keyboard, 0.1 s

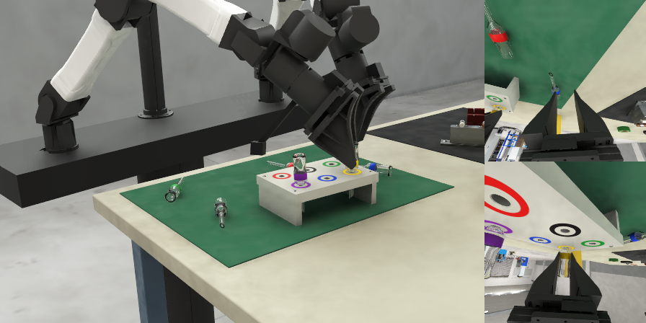R 159 287 893, 72 63 -28, 35 1 93, 19. L 201 301 1081, 30 90 -32, 53 11 84, 32. Camera 359, -1 30 95, 100 5 0

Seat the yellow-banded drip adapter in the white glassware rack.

R> x4
